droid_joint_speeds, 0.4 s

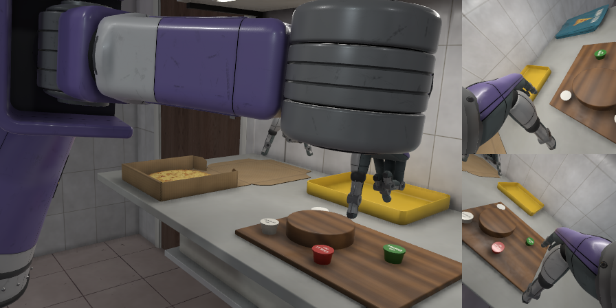R joints 112 69 -88 123 64 -59 41, 492 -210 170, 0 0 -100, 94 34 0, 72, tips 15 -12 123, 15 106 124, 6 44 74, -10 40 66. L joints 110 53 -84 99 68 -57 30, 592 191 170, 0 0 -100, -94 34 0, 71, tips 15 12 123, 16 -104 124, 6 -43 74, -10 -40 66. Torso joints 423. Base. Camera 6 -700 381, 42 88 -21, 90 -43 3

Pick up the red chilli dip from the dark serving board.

[-0.17, -0.57, -0.11, 0.08, -0.76, -0.49, 0.68, 0.51, 0.000, 0.048, 0.004, 0.000, -0.038, 0.003, 0.000, 0.000, 0.000, 0.000, 0.000, 0.000, 0.00, 0.00, 0.00, 0.00, 0.00, 0.00, 0.00, 0.26, 0.000, 0.000, 0.000, 0.000, 0.000, 0.000, 0.000, 0.000, 0.000, 0.000, 0.000, 0.000, 0.000, 0.000, 0.000, 0.000]
